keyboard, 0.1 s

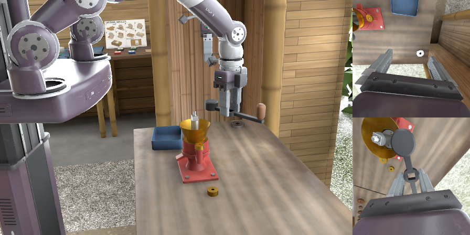R 143 344 979, -1 100 1, 73 0 68, 39. L 105 235 1272, 0 100 0, 8 0 100, 94. Base. Camera 552, -2 35 94, 100 5 0

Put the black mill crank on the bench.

R> d12 f24 s3 e6 x10
